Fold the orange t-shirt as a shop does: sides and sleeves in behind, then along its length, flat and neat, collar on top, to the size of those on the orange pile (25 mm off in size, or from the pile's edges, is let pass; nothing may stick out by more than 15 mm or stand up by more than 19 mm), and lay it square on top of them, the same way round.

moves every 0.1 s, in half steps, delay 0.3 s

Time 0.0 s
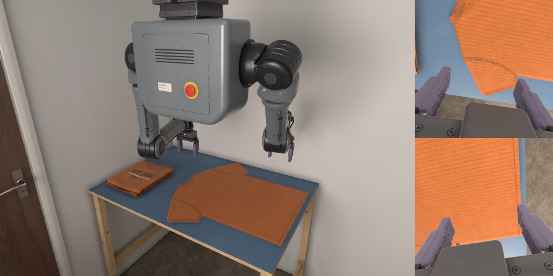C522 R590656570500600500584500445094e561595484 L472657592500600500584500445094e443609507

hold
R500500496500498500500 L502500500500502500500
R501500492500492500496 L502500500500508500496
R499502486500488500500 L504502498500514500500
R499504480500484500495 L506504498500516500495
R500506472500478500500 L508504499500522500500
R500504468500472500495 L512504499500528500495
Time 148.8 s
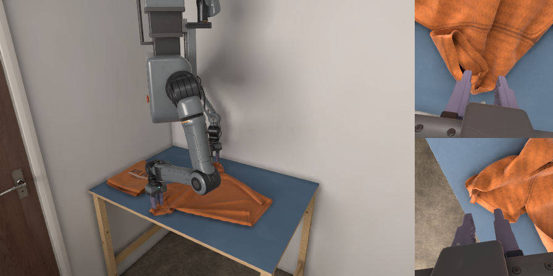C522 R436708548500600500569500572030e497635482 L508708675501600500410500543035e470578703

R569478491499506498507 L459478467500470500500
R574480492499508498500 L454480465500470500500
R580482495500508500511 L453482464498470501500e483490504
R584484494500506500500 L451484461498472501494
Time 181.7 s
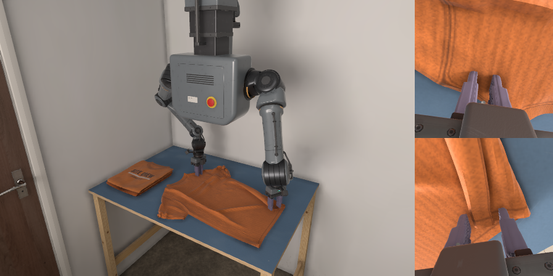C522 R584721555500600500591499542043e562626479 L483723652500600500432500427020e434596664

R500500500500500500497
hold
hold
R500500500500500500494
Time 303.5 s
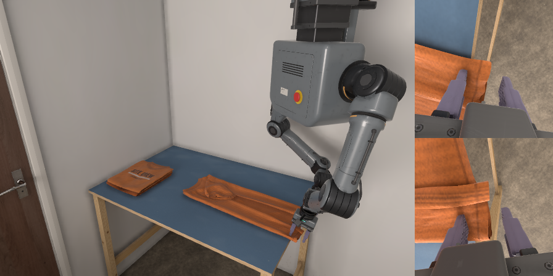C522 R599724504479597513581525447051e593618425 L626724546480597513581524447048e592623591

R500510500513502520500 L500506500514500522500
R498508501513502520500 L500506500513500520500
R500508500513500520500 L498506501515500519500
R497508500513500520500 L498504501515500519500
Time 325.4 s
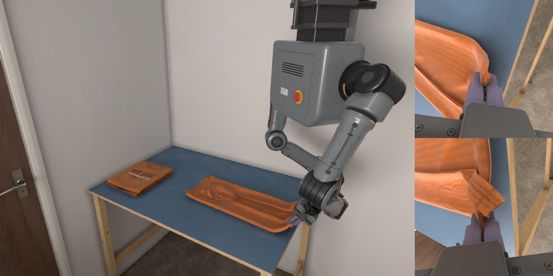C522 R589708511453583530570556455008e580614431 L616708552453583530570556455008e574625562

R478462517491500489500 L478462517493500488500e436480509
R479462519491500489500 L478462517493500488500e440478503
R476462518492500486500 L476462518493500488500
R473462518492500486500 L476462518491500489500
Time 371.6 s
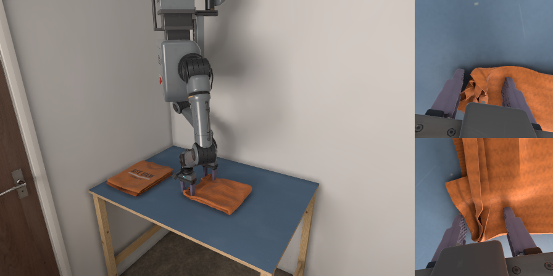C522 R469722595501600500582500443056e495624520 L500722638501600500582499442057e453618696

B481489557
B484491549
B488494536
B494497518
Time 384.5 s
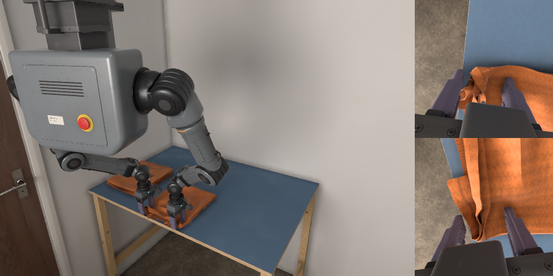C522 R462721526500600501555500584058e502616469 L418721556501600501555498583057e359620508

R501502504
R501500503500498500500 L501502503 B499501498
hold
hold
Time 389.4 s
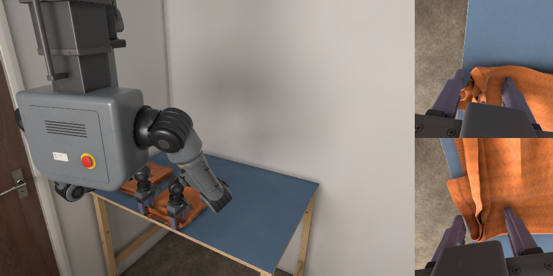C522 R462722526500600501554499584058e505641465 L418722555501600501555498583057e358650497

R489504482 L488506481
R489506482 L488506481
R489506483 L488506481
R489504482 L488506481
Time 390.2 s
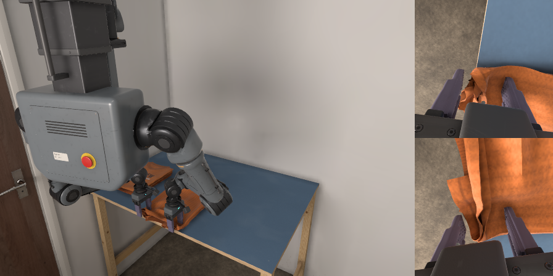C522 R459722521501600502554498584059e505643462 L415722550502600502555498583057e354651492

R493506485 L489508483
R494506487 L491508489
L494506492
hold
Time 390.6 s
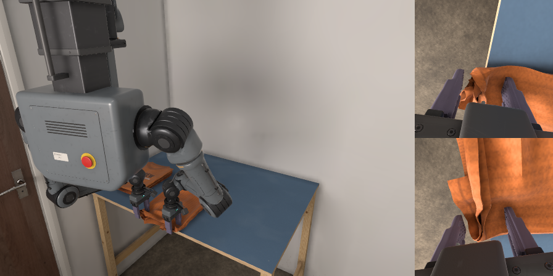C522 R457722519501600502554498584058e505643460 L413722548502600502555497583057e353652489

hold
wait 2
R496498492 L496500492
R496492492497500501504 L494492492497500501504
R496488492 L494488492
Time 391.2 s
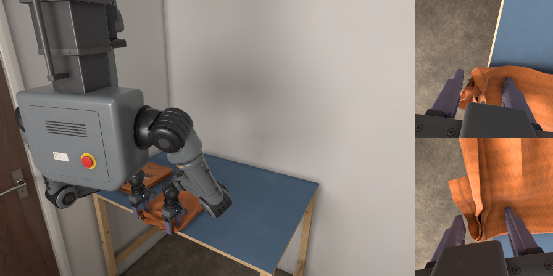C522 R457722518501600502554498584059e505643460 L413722547502600502555497583057e353652489

R498486495500500500507e506500508 L496488494500500500508
R498488495505500498500 L497488497505500498500
R498490495511500493512 L496490494511500493512
R493494489517500489500 L492494491516500491500
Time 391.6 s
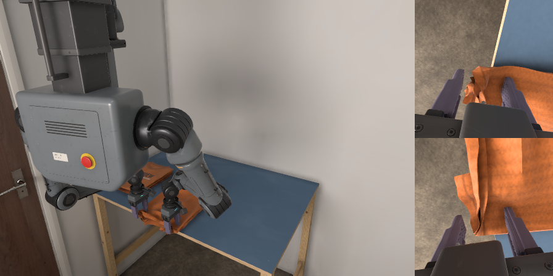C522 R456719517500600502554499584058e505644461 L412719546502600501555498583057e355653485

R493498489519500488505 L492498493519500488505e405486505
R494498492522500486500 L494500492522500484500e395476515
R498500493522500484504 L497502490522500484505e392466531
R496504492522500484500 L494504492522500484500
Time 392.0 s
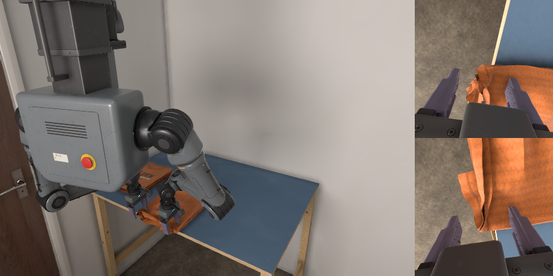C522 R455718515508599513554485583075e508644456 L411718545508599513555485582074e340652485

R496506492524500487503 L495506496522500484503
R498506493524500487500 L496508494522500484500
R502508494522500484500 L498508495522500484500
R498508495522500484500 L496508499525500483500
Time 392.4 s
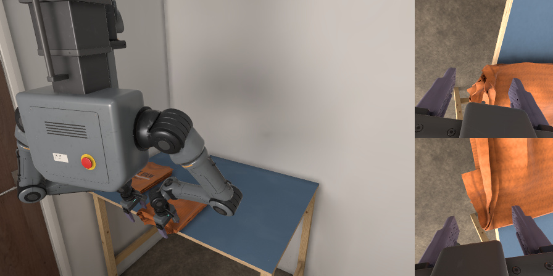C522 R454719513519594530551465579082e516638461 L410719543519594529552465578082e320644492

R499510496522500486500 L495508502525500483500
R503510497522500486500 L497508501524500485500
R503508497522500484500 L499508502522498484500e498502493
R501508496522500484500 L499508502522498484500e503504491
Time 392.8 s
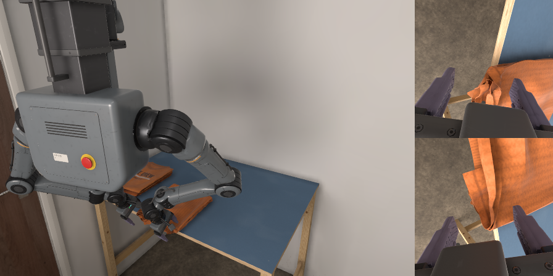C522 R454720513529584546546446570082e515631477 L409721542531584545546446570082e312639495

R500510500522500486500 L499508504524500487500
R504508501522500486500 L501508503524500487500
R504508499522500484500 L501508503522500484500
R502508501522500484500 L502508501522500484500
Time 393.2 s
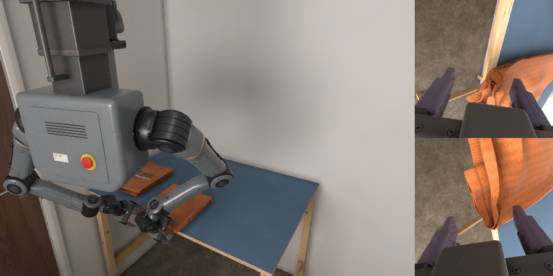C522 R455722513538571559539429559082e505629487 L409722543539571559539430559082e313640493

R499508502522500484500 L501508504524498485500
R503506503522502484500 L503506503522498484500
R505506504522502484500 L503506503522500484500
R503506503522500486500 L502506505522500484500
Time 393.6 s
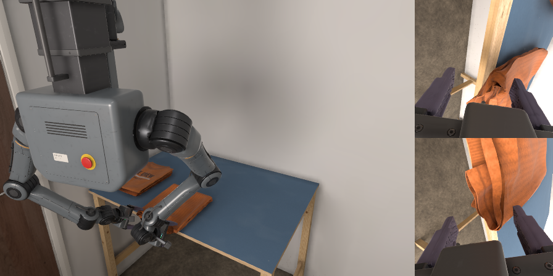C522 R455724513545554571529416546082e494632490 L409724543546554570530416545082e316643488

R502506505522500486500 L502506505522500486500
R505504504522500486500 L504506506522500486500
R505504504520500486500 L504504506522500486500e546520488
R502502505519500488500 L504502506519500488500
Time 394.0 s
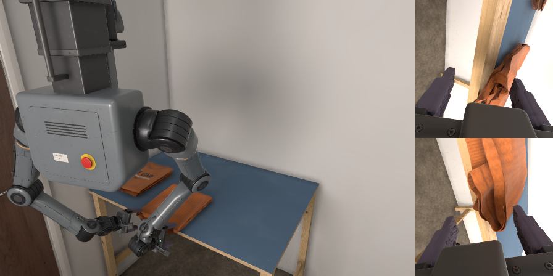C522 R456725514551536578520407530082e483636487 L410725544551536578520407530082e323646484

R502502505517500489500 L504502508517500489500
R502502505513500492500 L502502505513498492500
R503502503511500493500 L503502503511498493500
R501500503508500494500 L503502503508500494500
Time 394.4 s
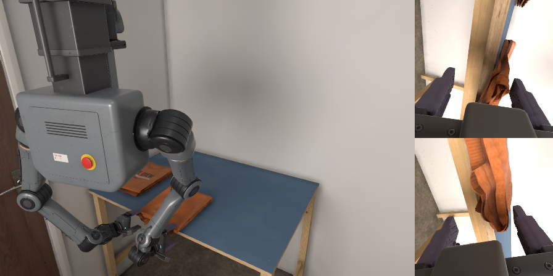C522 R457726515554519582510402516082e475640483 L410726546554518582510402515082e333650481

R501500503506500496500 L501502503506500496500
hold
hold
L498500499500500500500
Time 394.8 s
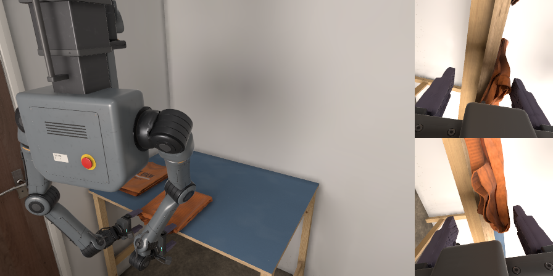C522 R458726516554510583506401509082e471642480 L411726546555510583506401509082e340652479

hold
L500500500
hold
R504494506497500501500 L506492508497500501500
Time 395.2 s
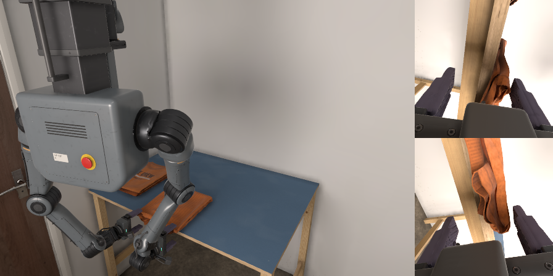C522 R458726516554510583505401509082e471642479 L411726546555510583505400508082e341652479

R508486513497502503496 L509484516494500504496
R509482518494502504500 L511480518494500504500
R508480513494500504487 L508480513495500502487
R506480506495500502500 L504480506495500502500
R503480503495500502483 L503480503494500504478
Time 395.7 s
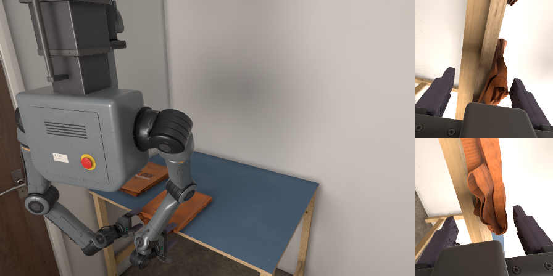C522 R459724518555513583507401511082e475640483 L412724549554513583507401511082e335651481

R499482502494500504500 L501482503494500504500
R502484501494500504491 L499482502495500502491
R501484498 L501484498e480492514
R499486497500500500492 L499486497499500502492e485494512
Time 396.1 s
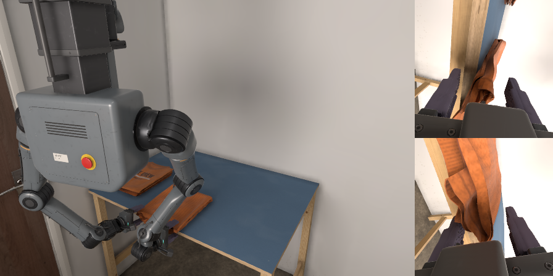C522 R460720519554518582510402515060e482637487 L413720550554518582510402515060e329649484

R498488499 L496488499e488494504
R498488499500500500497 L499490497500500500497
R498490499 L501490498
R500494500 L501492498
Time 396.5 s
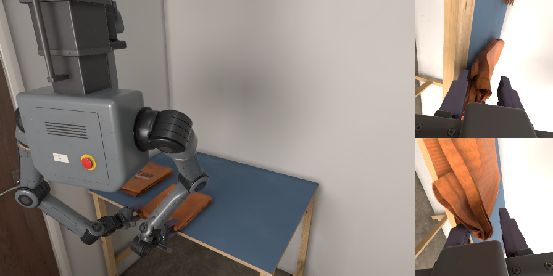C522 R460716519554521582511402517043e484635489 L413716550553521582512402517043e325647486

L500498500
R502500501 L501500503
R504500506 L504500506
R508500509500500500493 L506500508500500500493
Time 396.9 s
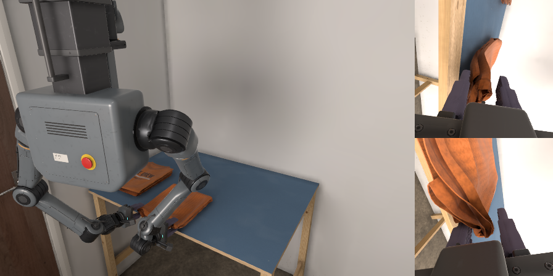C522 R459715519554521582511402517040e485635489 L413714549553521582511402517040e324647486

R508500509 L505500510
R504500508500500500486 L504500508500500500486
R501502504 L502502505
R500504500500500500492 L501504503500500500486
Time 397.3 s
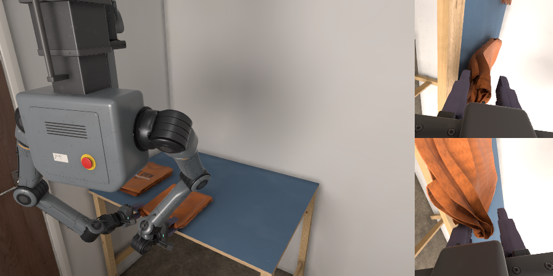C522 R460715520554521582511402517040e486634490 L414714551553521582511402517040e325647487

R501506498 L500506500
R499508497500500500493 L499506497500500500490
R498508499 L499506497500500500490
R498506499500500500496 L499508497500500500497
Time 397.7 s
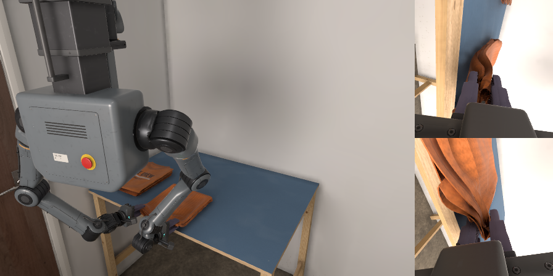C522 R461715521554521582511402517018e486634490 L414715552553521582511402517019e326648487

R501506498 L500508500
R501508498 L500508500
R498506499 L500506500
R498504499 L499504497
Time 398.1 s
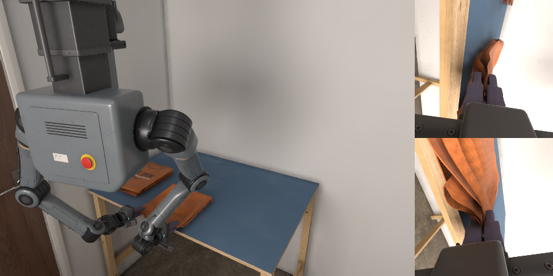C522 R461717521554521582511402517008e484635489 L414717551553521582511402517009e327648486

R500504500
L500502500
hold
hold
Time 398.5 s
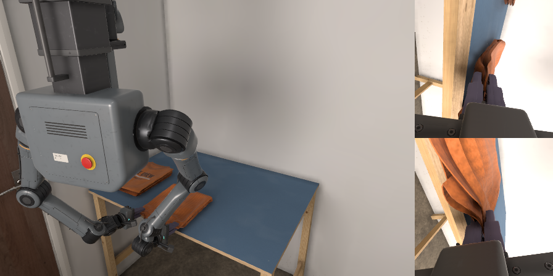C522 R460718520554521582511402517008e483635488 L414718551553521582511402517009e328648486

hold
R502494501497500501500 L500496500497500501500
R502488501494500504500 L502490501494500504500
R503482503491500508500 L501482503492500506500
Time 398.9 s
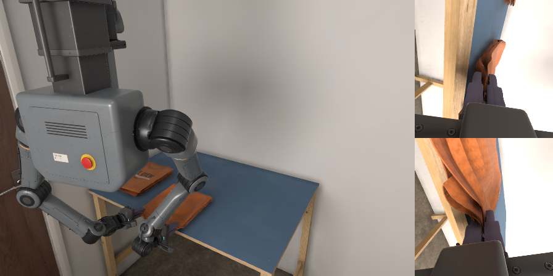C522 R460718520554521582511402517008e483635488 L414718551553521582511402517009e328648486

R503478503487500508500e540484507 L501476504487500506500
R503476503487500508500 L501476504486502510500
R503476503487500508500 L502476505486502510500
R504476506487498508500 L504474506487500508500
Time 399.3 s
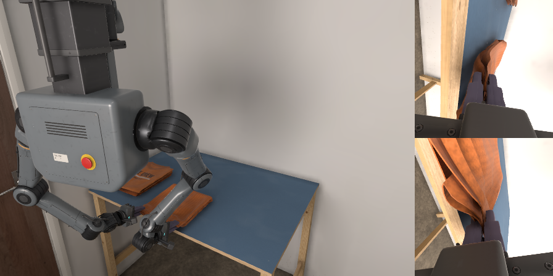C522 R461714521553529580516404524008e490632490 L414715551552528580515404524009e322646488

R504476508489498509500 L504476506487500508500
R504476508489500509500 L504478506487500508500e481486523
R504478508487500508500 L504478506487500508500
R506482506489500507500 L504482506489500507500
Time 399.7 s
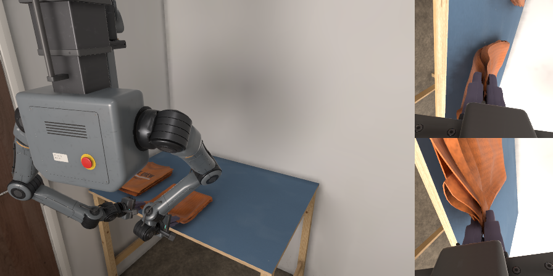C522 R462709522550540577522408534008e499628492 L415709553550540576522409534009e316642492

R505488504492500506500 L502488505492500506500
R502494501 L499494502
hold
R498500499
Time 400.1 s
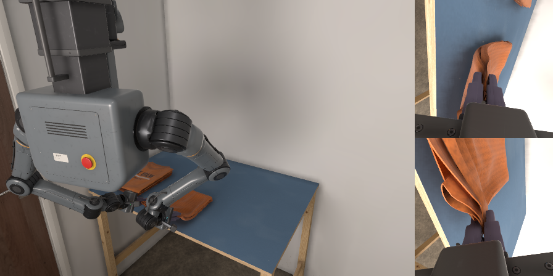C522 R463705523547549573527413541008e507624491 L416705554548549573527413541009e314640495

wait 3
R500500500
hold
R500496500 L500498500
R500490500e500490500 L500490500e500490500
R500480500e500478500 L500478500e500478500
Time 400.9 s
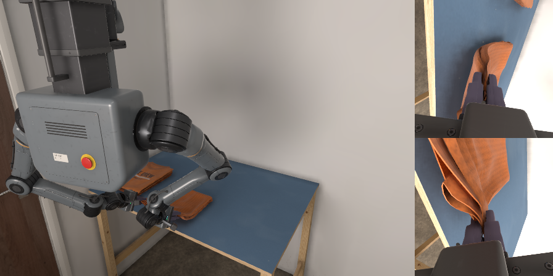C522 R463705523547550573527413542008e507624491 L416705554548550572527413542009e314640495

R500470500e498468499 L500468500e502466501
R500460500e500460500 L500460500e500460500
R500452500e504456499 L500452500e498456499
R500446500e507456498 L500448500e496456501
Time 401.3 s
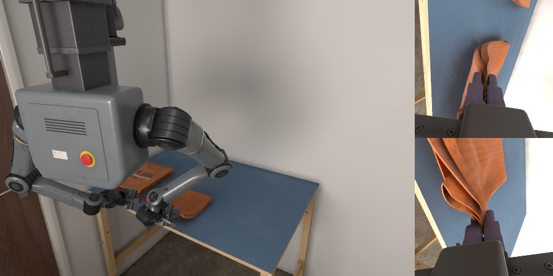C522 R462700523547550573527413542008e507620491 L416700554548550572527413542009e314635496

R500452500e504458499 L500454500e497458501
R502460501e500460500 L500460500e500460500
R500460500e500460500 L500460500e500460500
R500462500e498460499 L500462500e500460500
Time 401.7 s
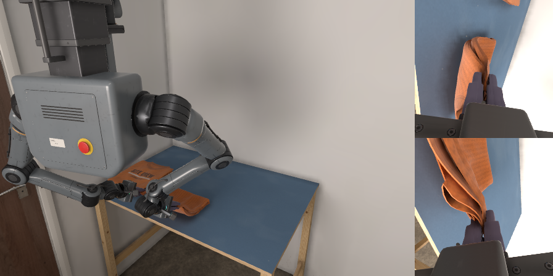C522 R462689523547550573527413542008e508610491 L416689554548550572527413541009e313626496

R500462500e498460499 L500462500e500460500
R500460500e500460500 L500458500e500460500
R500460500e500460500 L500460500e500460500
R500460500e500460500 L498462499e500460500
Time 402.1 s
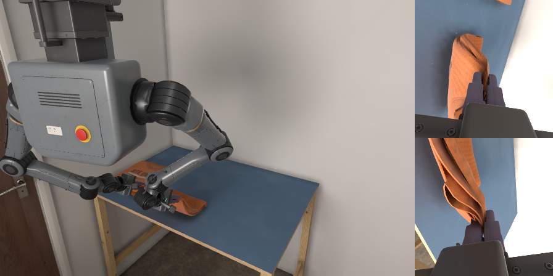C522 R463680523547550573527413542008e508601491 L416681554548550572527413542009e313617496

R500460500e500460500 L500462500e500460500
R500460500e500460500 L500460500e500460500
R500458500e500460500 L500458500e500460500
R500462500e500460500 L500460500e500460500
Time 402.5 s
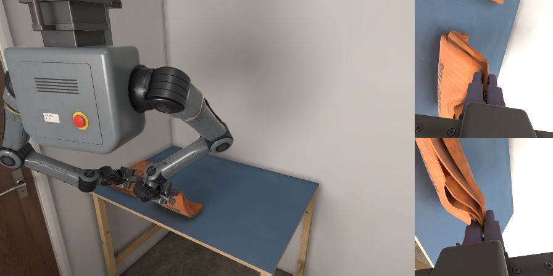C522 R462671523547550573527413542008e508592491 L416672554548550572527413542009e313608496

R500462500e500460500 L500462500e500460500
R500462500e500460500 L500462500e500460500
R500460500e500460500 L500462500e500460500
R500466500e497462501 L500466500e503462499
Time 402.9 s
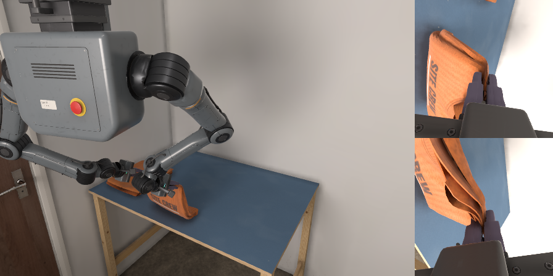C522 R462663523547550573527413542008e508583491 L416663554548550572527413542009e313599496

R500476500e493466502 L500474500e504466499
R500486500e496480501 L500486500e503480499
hold
hold
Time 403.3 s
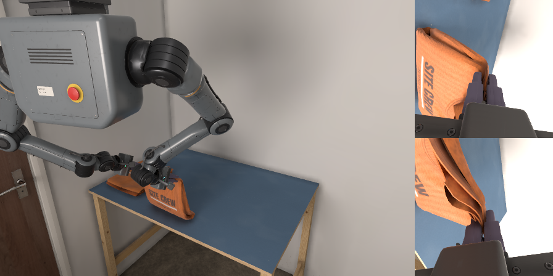C522 R463655523547550573527413542008e507575491 L416655554548550572527413542009e314590496

hold
hold
hold
hold
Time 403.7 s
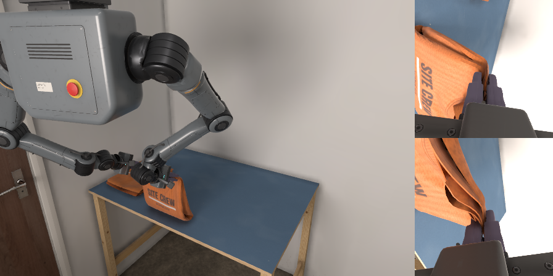C522 R463655523547550573527413542008e507574491 L416655554548550572527413542009e314590495

R500500500
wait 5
R500496500499500502500 L500496500499500502500
R500494500497502503500 L501492503497500503500
R500490500495502502500 L501490504497502503500
R499488497495502502500 L501488504496502505500
R497486497494502504500 L501486504494502504500
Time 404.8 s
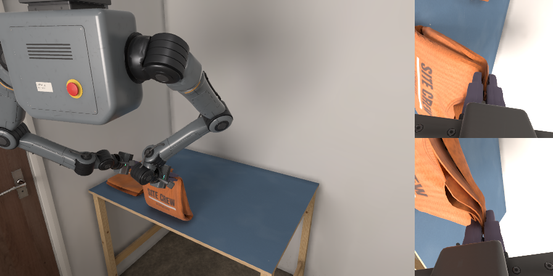C522 R462654523547551572528414542008e508574491 L416654554547551572528414542009e314589496

R497484497494504506500 L501484504492502504500
R493484496494504506500 L499482504492504506500
R491482495494504506500 L497482503493504508500
R487480494493504508500 L494480504492504510500
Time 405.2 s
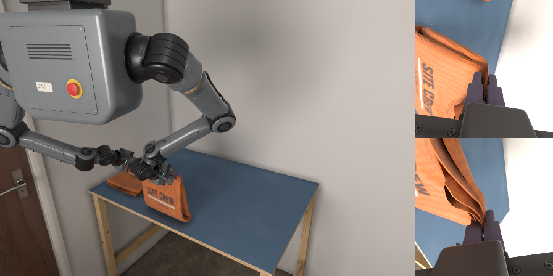C522 R462652523547555569531417545008e512574488 L416652555547555569531416545009e312588498

R486478491490504509500 L495478502490504509500
R482478492490504509500 L491478501490504509500
R480480491490506511500 L489480501490506511500
R476480490492506512500 L487482502490506511500
